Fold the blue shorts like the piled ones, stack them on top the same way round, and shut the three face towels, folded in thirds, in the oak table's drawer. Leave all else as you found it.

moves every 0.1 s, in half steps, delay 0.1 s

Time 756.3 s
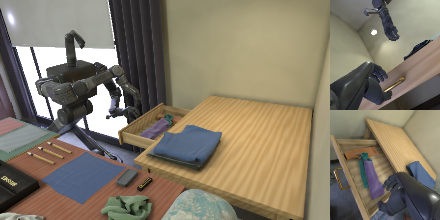C523 R438626574483599501599517497038t515520624i521573625m504573625r487574622l472576609e365587520 L432673620576548456458588525034t515477624i521428625m504429626r487428622l473427610e374657724

L521512488
L521512488
L518510486
L515510488
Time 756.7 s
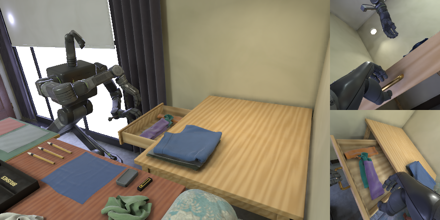C523 R438626574483599501599517497038t515520624i521573625m504573625r487574622l472576609e365587520 L436676618576548456458588524034t515477624i521428625m504429626r487428622l473427610e376659722

L512506491
L507504495
hold
hold
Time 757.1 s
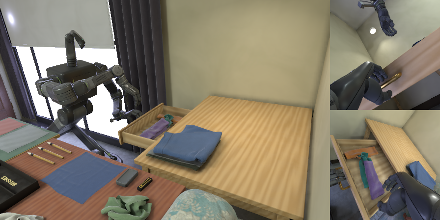C523 R438626574483599501599517497038t515520624i521573625m504573625r487574622l472576609e365587520 L439678616576548456458588524034t515477624i521428625m504429626r487428622l473427610e377660720

hold
Lt500495500i500505500m500506500r500506499l500504500
hold
Lt500495500i500505500m500506500r500506500l500504500
Lt500496500i500505500m500506500r500505500l500505500
